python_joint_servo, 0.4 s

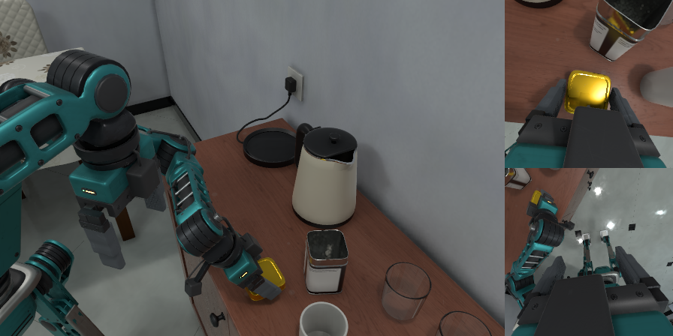R joints 119 6 -91 80 -61 97 -105, 408 39 327, 0 0 -100, 0 -100 0, 94. L joints 50 31 -59 99 25 -104 91, 524 212 51, 39 36 -85, 69 -73 0, 81. Torso joints 215. Camera 684 -247 716, -27 73 -63, 94 33 -3
right.servo_j([2.083, 0.105, -1.595, 1.390, -1.073, 1.688, -1.833])
right.gripper.move(0.094)
left.servo_j([0.881, 0.535, -1.031, 1.721, 0.436, -1.818, 1.595])
left.gripper.move(0.081)
torso.move(0.215)

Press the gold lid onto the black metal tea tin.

right.servo_j([2.083, 0.104, -1.594, 1.387, -1.073, 1.689, -1.835])
left.servo_j([1.020, 0.592, -0.949, 1.799, 0.584, -1.866, 1.375])
left.gripper.move(0.071)
